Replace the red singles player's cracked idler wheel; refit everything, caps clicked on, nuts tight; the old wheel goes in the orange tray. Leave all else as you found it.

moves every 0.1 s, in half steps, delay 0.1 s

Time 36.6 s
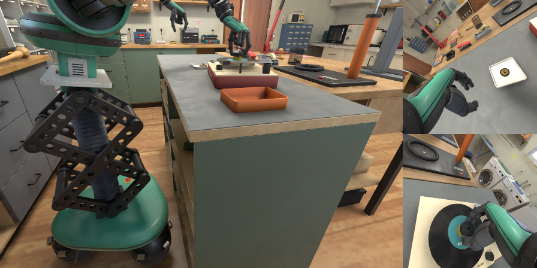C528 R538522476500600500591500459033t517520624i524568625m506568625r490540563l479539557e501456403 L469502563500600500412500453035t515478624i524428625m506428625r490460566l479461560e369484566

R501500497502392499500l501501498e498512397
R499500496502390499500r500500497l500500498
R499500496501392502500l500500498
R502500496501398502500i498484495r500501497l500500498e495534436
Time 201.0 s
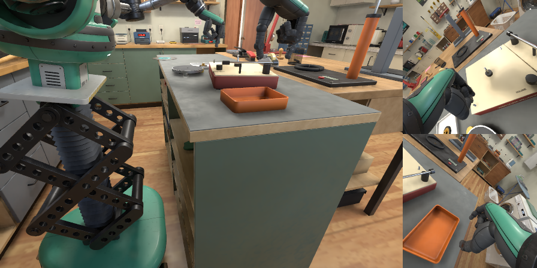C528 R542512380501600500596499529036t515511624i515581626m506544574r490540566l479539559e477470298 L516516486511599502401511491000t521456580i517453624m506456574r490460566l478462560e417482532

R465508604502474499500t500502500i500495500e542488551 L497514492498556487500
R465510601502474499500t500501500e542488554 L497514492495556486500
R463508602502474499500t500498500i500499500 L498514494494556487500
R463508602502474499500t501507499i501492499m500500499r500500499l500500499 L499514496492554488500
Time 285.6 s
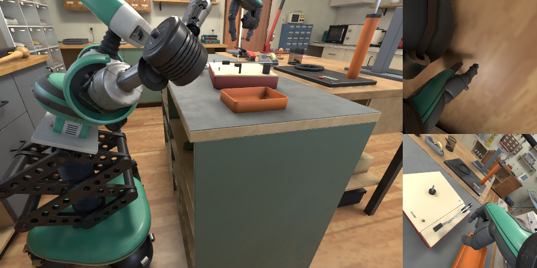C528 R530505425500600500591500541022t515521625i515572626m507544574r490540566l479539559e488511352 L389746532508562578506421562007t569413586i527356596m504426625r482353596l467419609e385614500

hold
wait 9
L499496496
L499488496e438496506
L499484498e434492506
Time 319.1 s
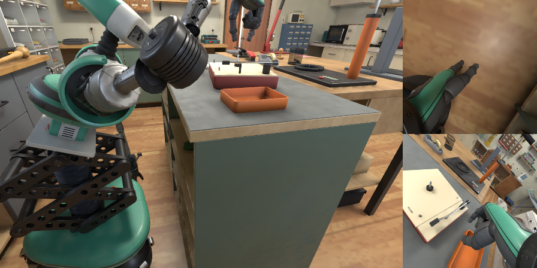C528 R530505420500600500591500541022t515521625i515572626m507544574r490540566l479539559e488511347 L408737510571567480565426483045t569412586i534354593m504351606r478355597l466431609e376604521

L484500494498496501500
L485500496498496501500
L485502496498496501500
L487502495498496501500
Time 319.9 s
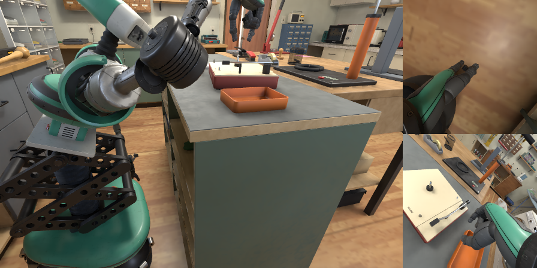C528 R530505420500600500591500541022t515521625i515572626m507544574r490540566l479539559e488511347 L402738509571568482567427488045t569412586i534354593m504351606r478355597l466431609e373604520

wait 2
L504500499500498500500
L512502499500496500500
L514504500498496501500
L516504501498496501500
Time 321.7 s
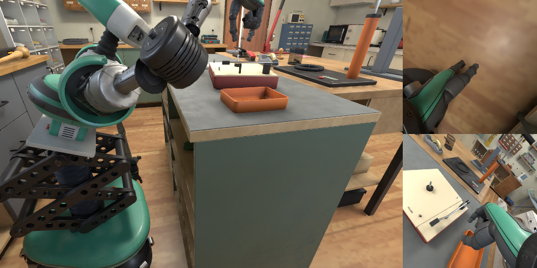C528 R530505420500600500591500541022t515521625i515572626m507544574r490540566l479539559e488511347 L408742509571569486569428493045t569412586i534354593m504351606r478355597l466431609e380608515

hold
L500502500
L500504500
L500506500
L500506500
L500506500
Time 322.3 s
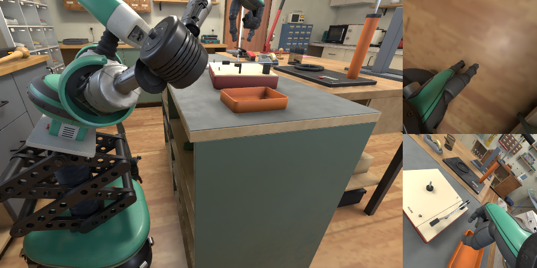C528 R530505420500600500591500541022t515521625i515572626m507544574r490540566l479539559e488511347 L408743509571569486569428493045t569412586i534354593m504351606r478355597l466431609e381608514

L500504500
L500504500
L500504500
L500506500
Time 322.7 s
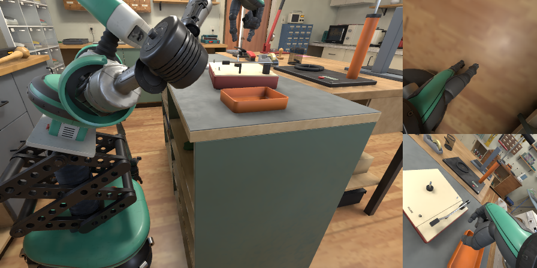C528 R530505420500600500591500541022t515521625i515572626m507544574r490540566l479539559e488511347 L407744509571569486569428493045t569412586i534354593m504351606r478355597l466431609e382610511

L498506501
L499506498
L500504500
L500504500
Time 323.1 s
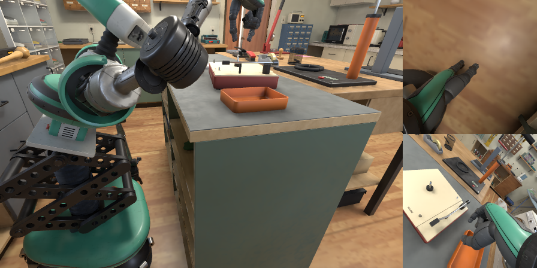C528 R530505420500600500591500541022t515521625i515572626m507544574r490540566l479539559e488511347 L407745509571569486569428493045t569412586i535354593m504351606r478355597l466431609e382611508

L499504498
hold
L500500500
Lm501500501
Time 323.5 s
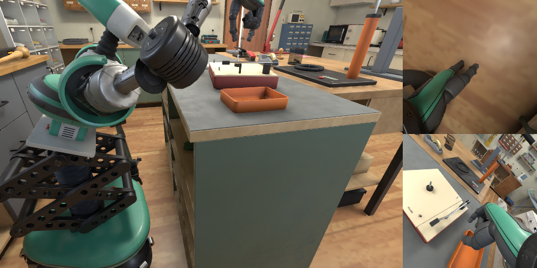C528 R530505420500600500591500541022t515521625i515572626m507544574r490540566l479539559e488511347 L407746509570570486569428493045t569412586i535354593m504351606r478355597l466431609e383611506

hold
hold
hold
Lm502501501
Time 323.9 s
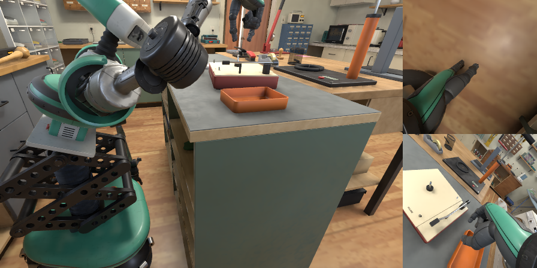C528 R530505420500600500591500541022t515521625i515572626m507544574r490540566l479539559e488511347 L407746509570570486569428493045t569412586i535354593m504350606r478355597l466431609e384611506

Lm502501500
L503500501m501499498
Lm501498496
Lm500498496
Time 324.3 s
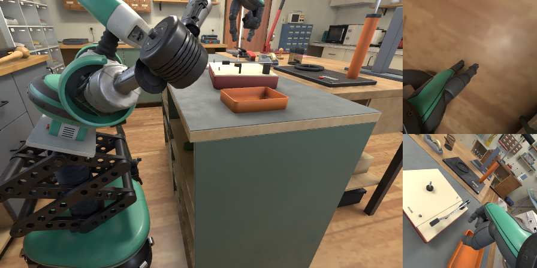C528 R530505420500600500591500541022t515521625i515572626m507544574r490540566l479539559e488511347 L407746509570570486569428493045t569412586i535354593m505351606r478355597l466431609e384612506

Lm500499498
Lm500500501
Lm500502504
Lm501507508
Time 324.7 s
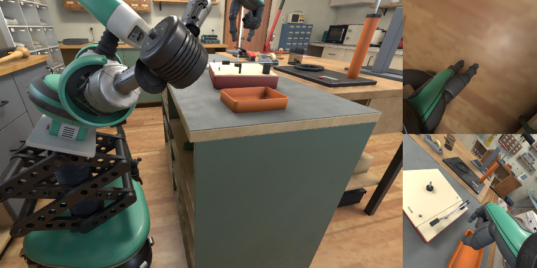C528 R530505420500600500591500541022t515521625i515572626m507544574r490540566l479539559e488511347 L408746509570569486569428493046t569412586i535354593m504349603r478355597l466431609e384612505

Lm501507508
hold
Lm501499500
Lm500496496
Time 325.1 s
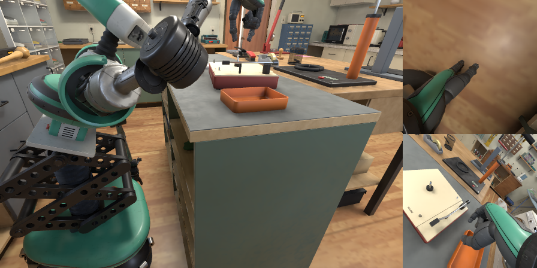C528 R530505420500600500591500541022t515521625i515572626m507544574r490540566l479539559e488511347 L408746509570570486569428493042t569412586i535354593m505356612r478355597l466431609e384612505

Lm500495495
Lm500495494
Lm500493491
Lm500493490
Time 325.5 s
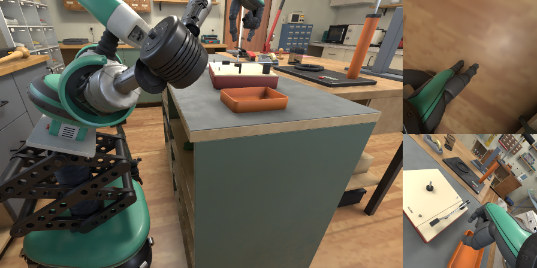C528 R530505420500600500591500541022t515521625i515572626m507544574r490540566l479539559e488511347 L408746509570569486569428493045t569412586i535354593m504351607r478355597l466431609e384612505

Lm501495492
L500500500m502500498
L500502500m503506507
Lm504508511
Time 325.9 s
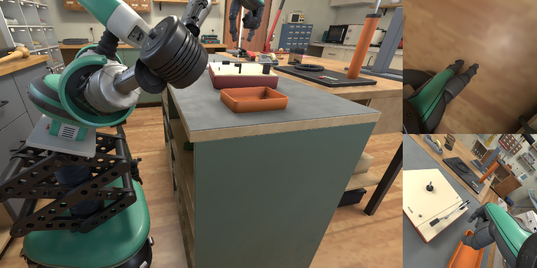C528 R530505420500600500591500541022t515521625i515572626m507544574r490540566l479539559e488511347 L408746509571569486569428493048t569412586i536354593m503345598r478355597l466431609e384612505

L500498500m504507509
L500494500m503507509
L500492500m502506507
L500490500m499502502
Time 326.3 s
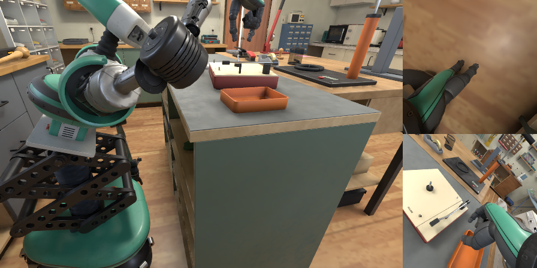C528 R530505420500600500591500541022t515521625i515572626m507544574r490540566l479539559e488511347 L408746509570570486569428493043t569412586i536354593m506354610r478355597l466431609e384611506

L500490500m497496496
L500490500m497492491
L500492500
L501490502m500492492
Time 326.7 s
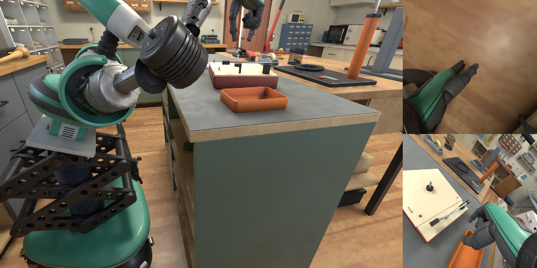C528 R530505420500600500591500541022t515521625i515572626m507544574r490540566l479539559e488511347 L407744509570569486569428493044t569412586i535354593m504353610r478355597l466431609e381609512

L500490500m500494493
L500490500
L499492498
L500490500
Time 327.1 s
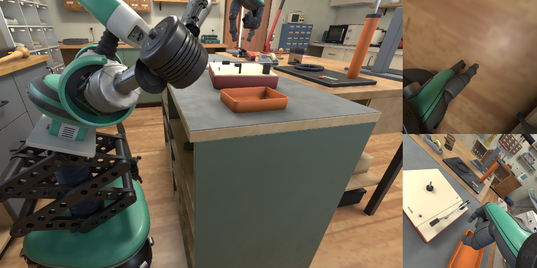C528 R530505420500600500591500541022t515521625i515572626m507544574r490540566l479539559e488511347 L407742509570569486569428493046t569412586i535354593m504350606r478355597l466431609e381608515

L498490501
L500492500
L502494499
hold
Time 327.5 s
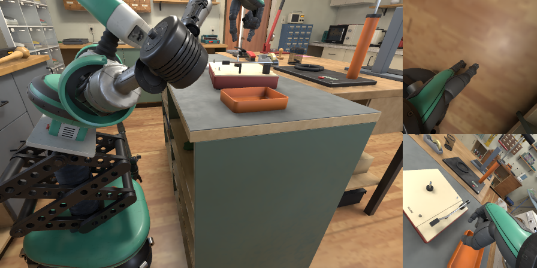C528 R530505420500600500591500541022t515521625i515572626m507544574r490540566l479539559e488511347 L407741509570569486569428493045t569412586i535354593m504350606r478355597l466431609e380607518

hold
hold
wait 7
L501498504500492500500
L500496510500484500500
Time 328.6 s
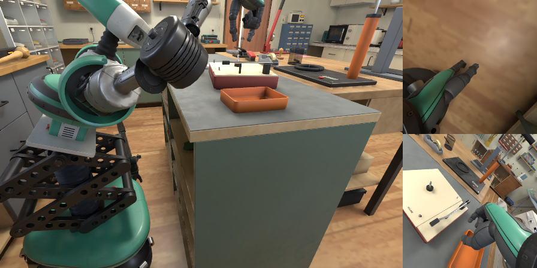C528 R530505420500600500591500541022t515521625i515572626m507544574r490540566l479539559e488511347 L408740509571569486569428493045t569412586i535354593m504350606r478355597l466431609e380606518

L499496513502478499500
L499496516502476499500
L497494517500470500500
L498494518502466499500
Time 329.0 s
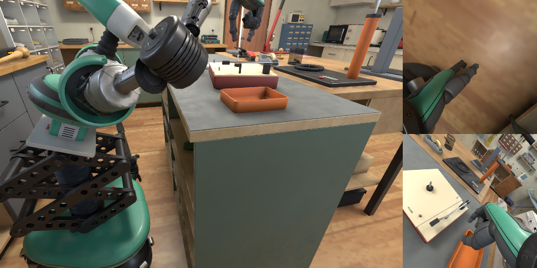C528 R530505420500600500591500541022t515521625i515572626m507544574r490540566l479539559e488511347 L408739512572569498569428504045t569412586i535354593m504350606r478355597l466431609e377606519

L495498518502464499500
L494500519502462499500
L490498521502458499500
L489498520502454499500
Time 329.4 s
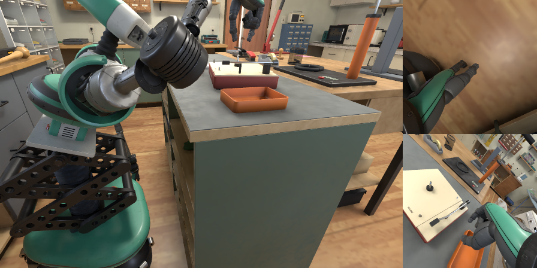C528 R530505420500600500591500541022t515521625i515572626m507544574r490540566l479539559e488511347 L407739517570569518565428522045t569412586i535354593m504350606r478355597l466431609e374606517

L485498517502454499500
L484498516503452501500
L481498515503452501500
L479500512502452499500
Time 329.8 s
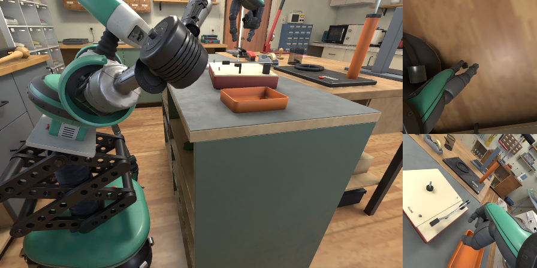C528 R530505420500600500591500541022t515521625i515572626m507544574r490540566l479539559e488511347 L404739521562569539556427540045t569412586i535354593m504350606r478355597l466431609e371606515

L475500510502452499500
L476498507503452501500
L475498502503452501500e481504476
L473500499500454500500e483504475
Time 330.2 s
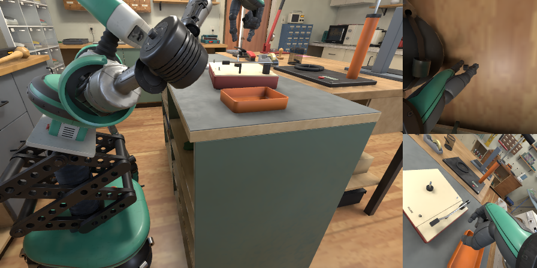C528 R530505420500600500591500541022t515521625i515572626m507544574r490540566l479539559e488511347 L398739525544568558539427555045t569412586i535354593m504350606r478355597l466432609e368607511

L473500499501458502500
L474498498503460501500
L474498494503462501500
L477498494500466500500
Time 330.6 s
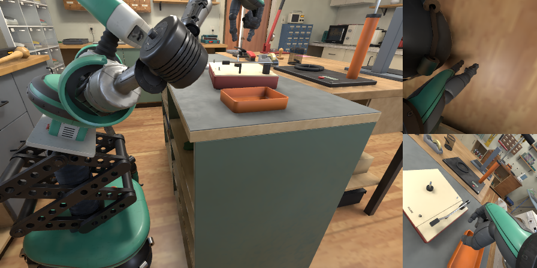C528 R530505420500600500591500541022t515521625i515572626m507544574r490540566l479539559e488511347 L391739525521567571518426565045t569412586i535354593m504350606r478355597l466432609e364608506

L478500493500470500500
L481500494501472502500
L483500492501476502500
L486498493501480502500
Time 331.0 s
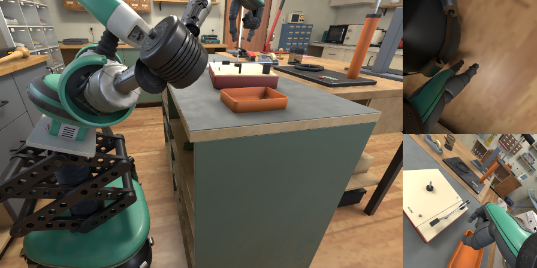C528 R530505420500600500591500541022t515521625i515572626m507544574r490540566l479539559e488511347 L387739524506567574505426567045t569412586i535354593m504350606r478355597l466432609e364608504

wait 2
L500500500
hold
Lm500495494r499497496
Lt508511505i498501502m500498498
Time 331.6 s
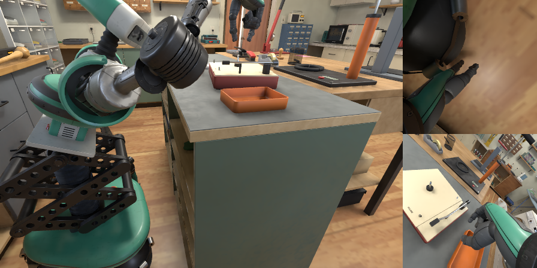C528 R530505420500600500591500541022t515521625i515572626m507544574r490540566l479539559e488511347 L384738523499567574500426567045t569412586i535354593m504350606r478355597l466431609e363608503

Lt509545522i494504506m500506504r501498497l500495500
Lt489581531i490512511m500518509r505505505l501484499
Lt452600519i490514511m500520505r509512509l500461490
Lt443580501i493510507m500513500r508512506l502454478
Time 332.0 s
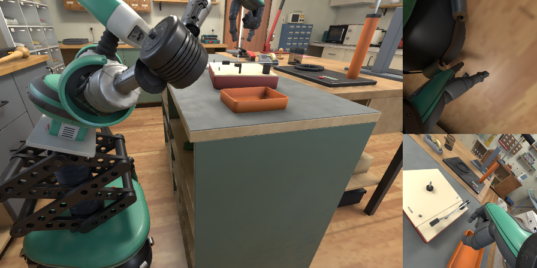C528 R530505420500600500591500541022t515521625i515572626m507544574r490540566l479539559e488511347 L385738523499567574500426567081t577454608i528359600m504357611r479355597l466425609e363608503

Lt458543491i496505502m500501495r505511503l502464477
Lt480519489m500500496r502504500l503482484
Lt490508493r501502500
Lt497504495l501498497
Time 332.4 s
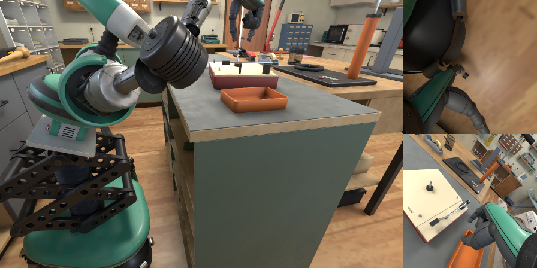C528 R530505420500600500591500541022t515521625i515572626m507544574r490540566l479539559e488511347 L385738523499567574500426567096t520533612i521370607m504368609r487369604l468377586e363608503

Lt500502497m500507509
Lt501501499m499508509
Lm499516509
Lm499521507
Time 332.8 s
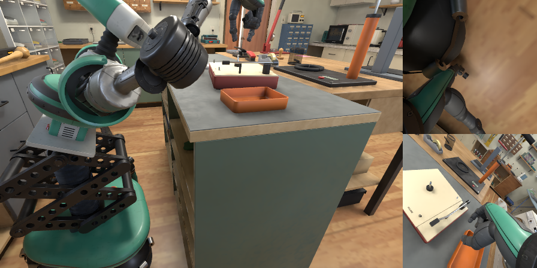C528 R530505420500600500591500541022t515521625i515572626m507544574r490540566l479539559e488511347 L385738523499567574500426567096t517537607i521370607m504374615r488369604l470377586e363608503

Lm500520506
Lm500518505
Lm500517503
Lm500517502
